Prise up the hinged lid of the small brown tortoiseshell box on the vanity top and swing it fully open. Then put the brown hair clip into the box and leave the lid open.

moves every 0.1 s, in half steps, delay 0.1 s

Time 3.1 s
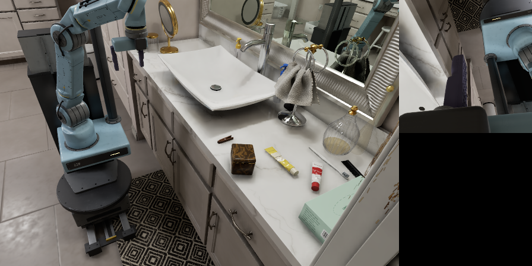C538 R455592457501600500411501455072e389579486

hold
B501500504
B505500514
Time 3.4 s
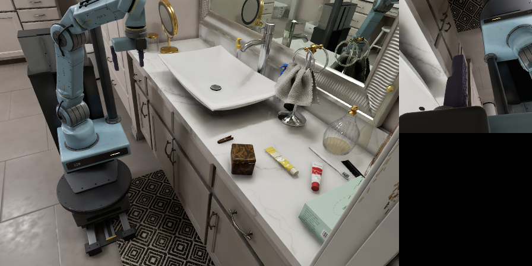C538 R455592457501600500411501455072e389579486

B509500527
B514500540
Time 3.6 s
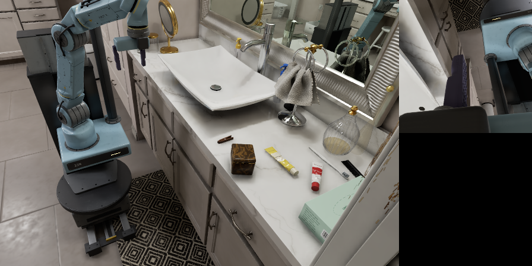C538 R457592458501600500412501453072e390579486

B518499552
B521498561
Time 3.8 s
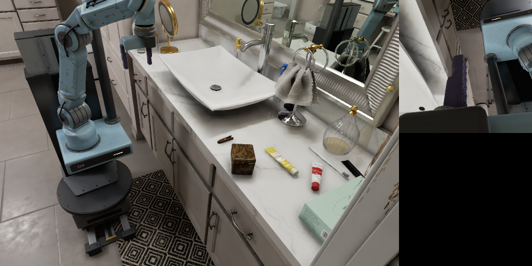C538 R463592463501600500415501447072e393579486

B523498568
B525497573
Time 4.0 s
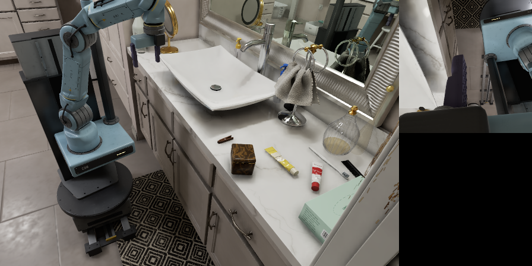C538 R469592469501600500421501439072e397579485

B525494574
B524493573
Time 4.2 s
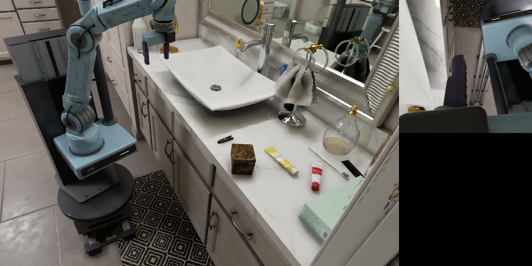C538 R476593477501600500428501430072e403579485

B522493569
B520492562
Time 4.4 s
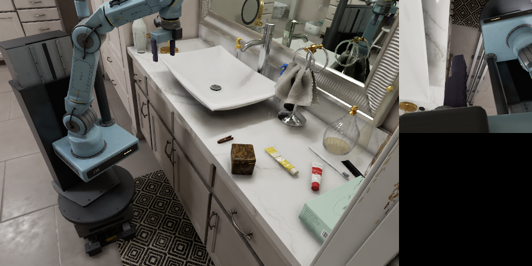C538 R481592485501600500436501423072e407579485

B517492553
B513493543
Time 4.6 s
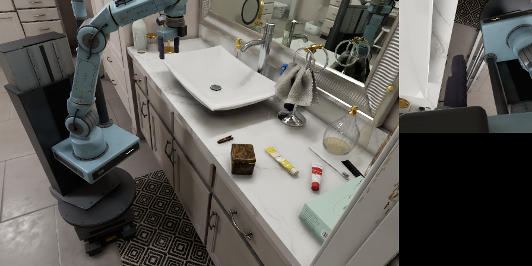C538 R483592491501600500444501417072e410579485

B508495530
B503498516
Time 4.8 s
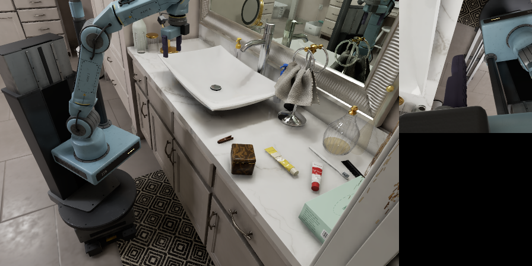C538 R485593496501600500449501414072e413579485

hold
hold
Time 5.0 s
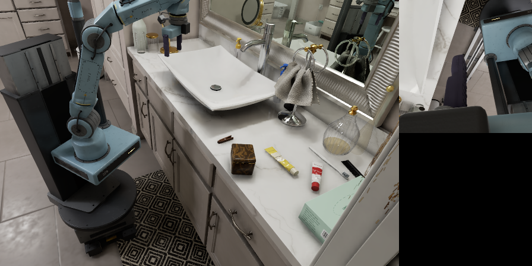C538 R485592498501600500451501413072e413579485

hold
hold
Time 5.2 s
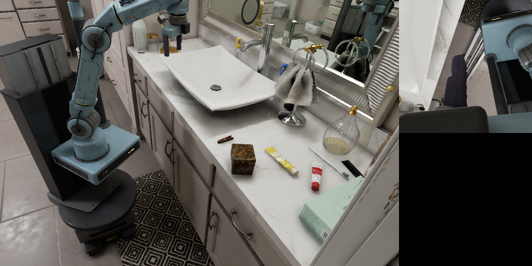C538 R485592498501600500450501413072e413579486

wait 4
Re493486499
R500502500
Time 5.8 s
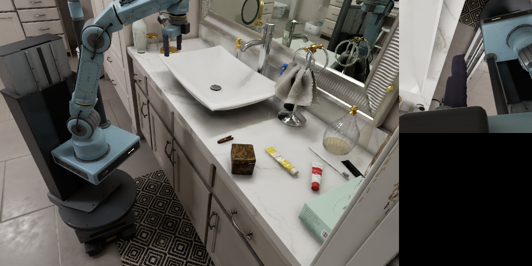C538 R485592497501600500450501413072e413579486

Re488478499
Re488476499
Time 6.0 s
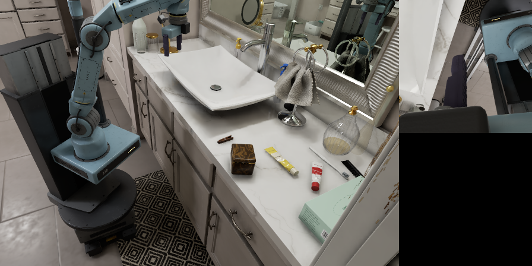C538 R485592497501600500450501413072e412577485

Re488472499
Re488474499
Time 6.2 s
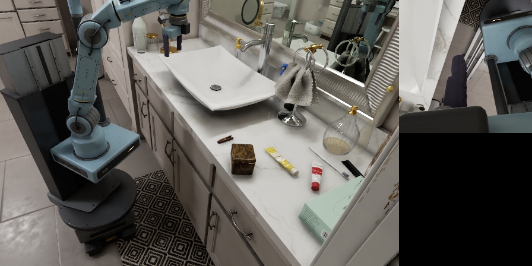C538 R485593497501600500450501413072e411574485

Re488472499
Re488468499
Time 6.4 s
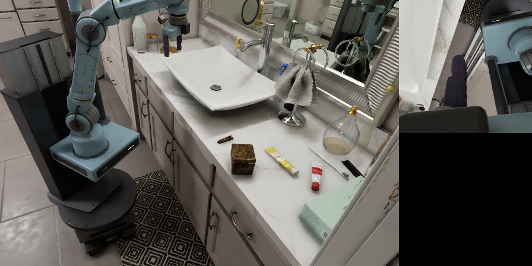C538 R485593497501600500450501413072e410571485

Re488464499
Re488462499
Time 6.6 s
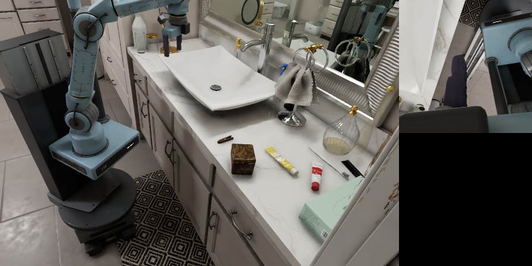C538 R485593498501600501450501413072e409568485

Re488462499
Re488460499
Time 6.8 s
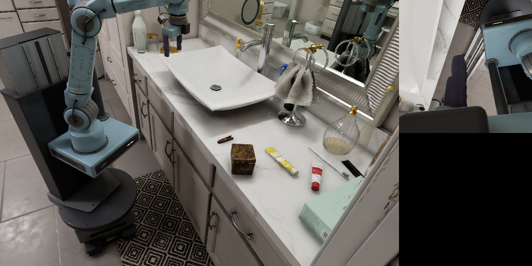C538 R485593498501600500450501413072e407563485

Re491458500
Re491456500
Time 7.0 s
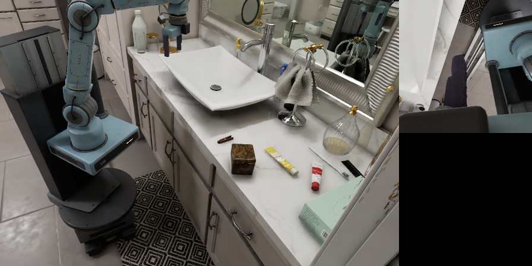C538 R485593498501600501450501413072e406559485

Re493456499
R499500498e493456499
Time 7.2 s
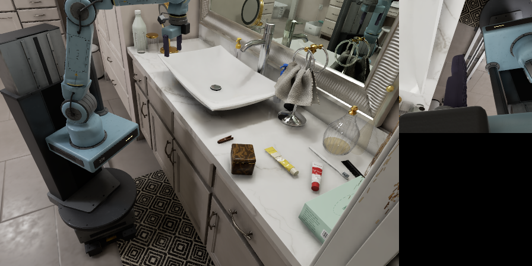C538 R485593498501600501450501413072e405554485

Re496458500
R498500501e496458500
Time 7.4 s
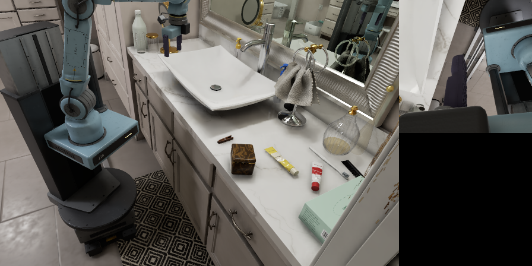C538 R485593497501600501450501413072e405549485

Re498460501
Re500460500
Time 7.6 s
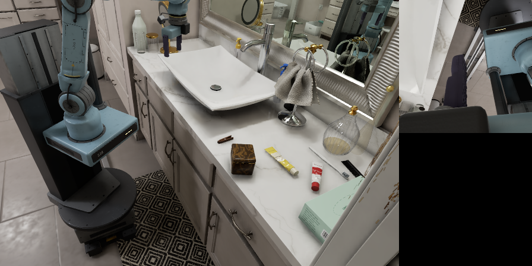C538 R485593497501600501450501413072e404545485

Re502460499
Re502460499
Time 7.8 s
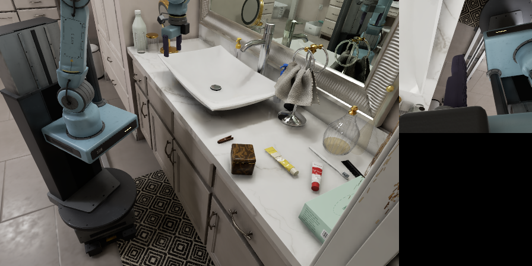C538 R485593497501600500450501413072e404540485

Re503460501
Re504460500
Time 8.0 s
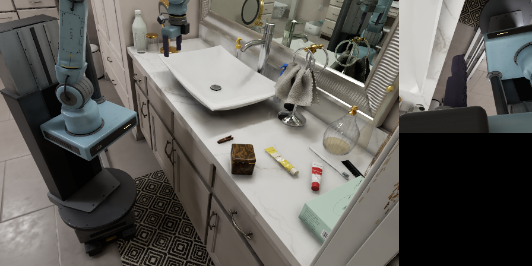C538 R485593498501600501450501413072e405536485

Re504460500
Re506462499
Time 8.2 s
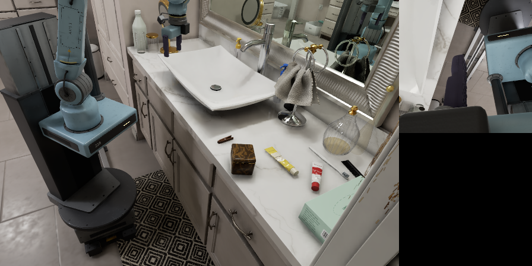C538 R485593498501600500450501413072e405531485

Re506462499
Re508462498
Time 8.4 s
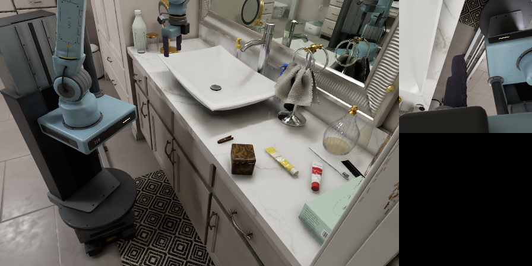C538 R485593498501600501450501413072e406527485

R498500501e509462500
Re509462500
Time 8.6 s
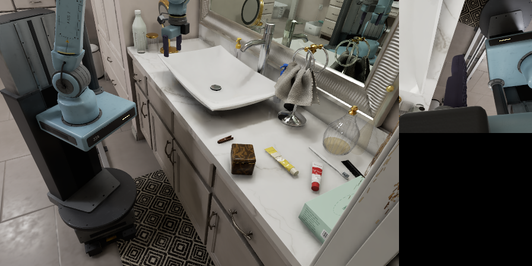C538 R485593498501600501450501413072e407523485

Re511462499
Re513462498
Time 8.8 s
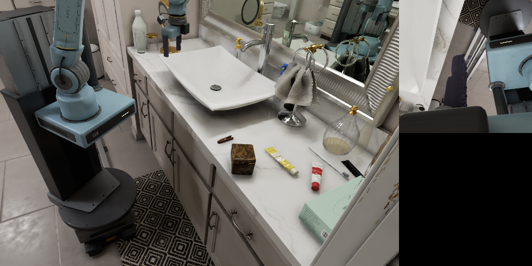C538 R485593498501600500450501413072e408519485

Re513464500
R500498500e512468501
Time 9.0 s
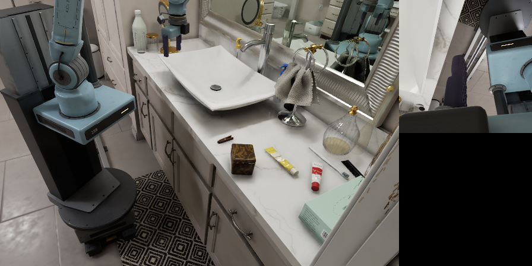C538 R485593498501600501450501413072e409514484

Re511474499
Re508478498
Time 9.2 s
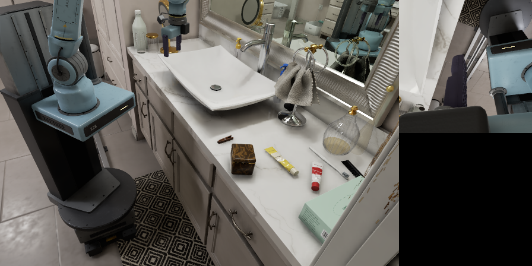C538 R485593498501600501450501413072e411511484

Re509480500
Re507482501
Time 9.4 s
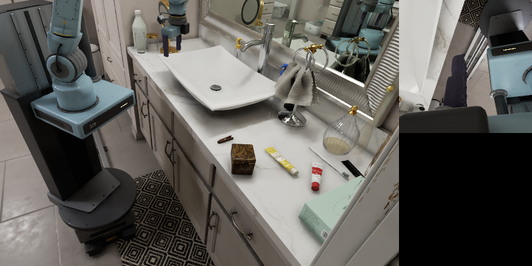C538 R485593498501600501450501413072e412508484

R500498500500498500500e506486499
Re504488500
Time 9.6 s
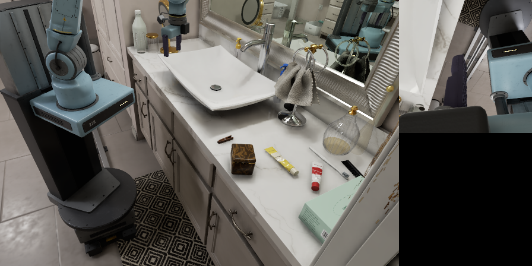C538 R485593498501600500450501413072e413506484

hold
hold
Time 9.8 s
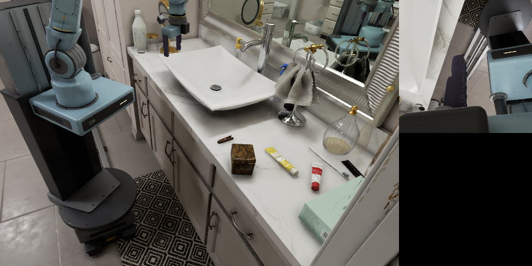C538 R485593497501600500451501413072e413505484

Re502496499
hold
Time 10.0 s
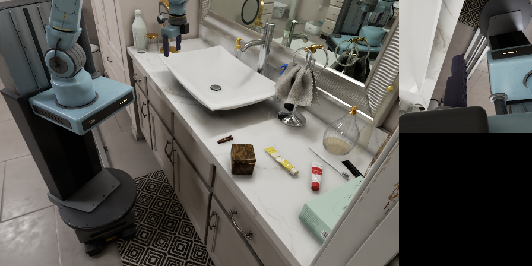C538 R485593498501600500451501413072e413505484

hold
hold
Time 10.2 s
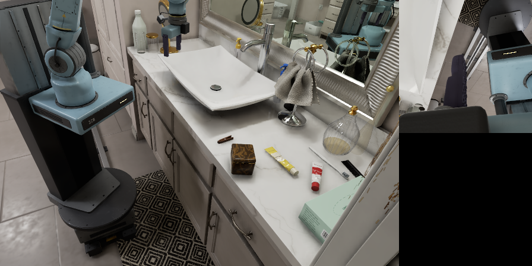C538 R485593497501600500451501413072e414504484

hold
R507502488500504500500
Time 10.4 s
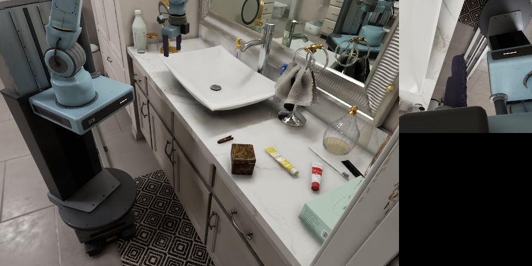C538 R485593498501600500451501413072e414504484

R520508473502506499500
R537518453504512498500
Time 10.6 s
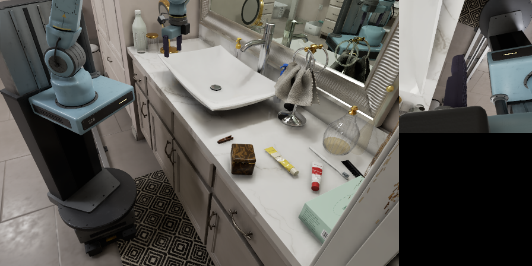C538 R486593496501600501449501414072e414504484

R549526436505518497500
R559532420508526498500
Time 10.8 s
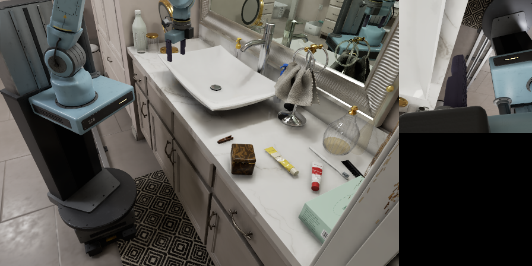C538 R491595490502600502444503417072e417506482

R567536413508532498500
R571540408510536497500
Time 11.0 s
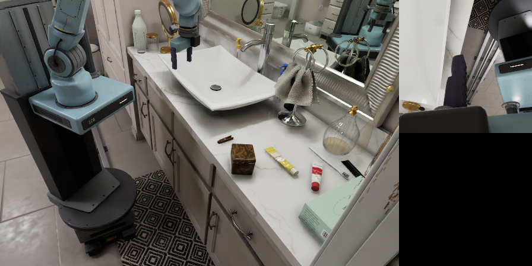C538 R497599481503600505436506423072e423508479

R571542408512540497500
R571540408513542498500
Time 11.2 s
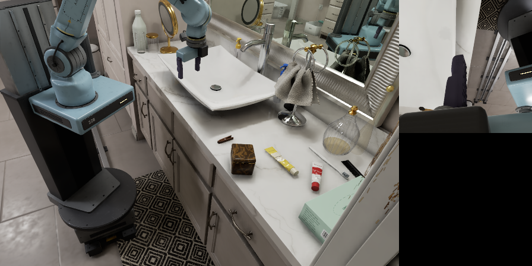C538 R505604470504600509426509434072e431513474

R569540409513542500485
R570542411515544499500
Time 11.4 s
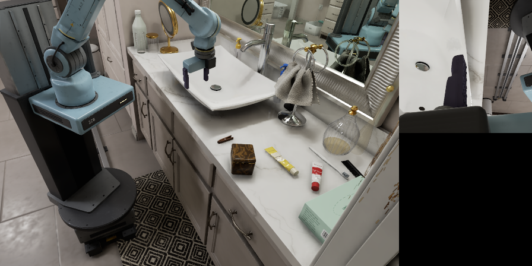C538 R513608460506599513416512447072e438518468

R570542411515544499470
R570544411514542502500
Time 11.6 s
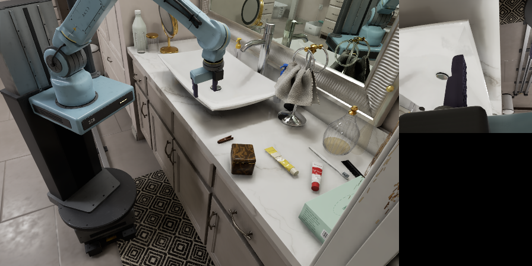C538 R521612450509598518408515463056e445525462

R571546413514540502477
R567546417512534503500
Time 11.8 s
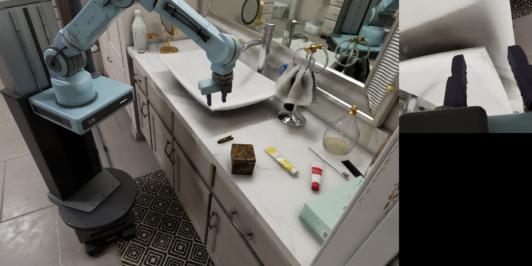C538 R529617440511597521404515478039e451534456

R564546421512530503489
R558544430510526502500
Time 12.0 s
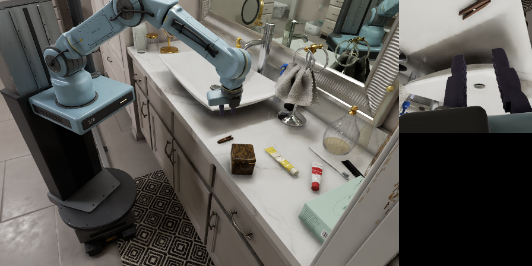C538 R536622431512596525402515491025e458544450

R552544442507520501500
R537538462505514502500e526592466
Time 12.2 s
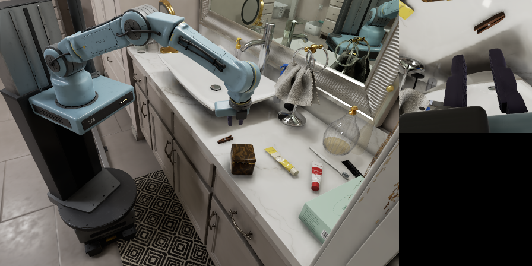C538 R542627423514595527401514501024e463556445

R522532481503508501500
R510518493502504499500
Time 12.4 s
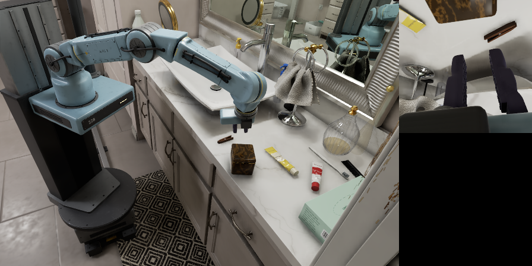C538 R545631419514595528401513506024e466568441

R504506500
hold
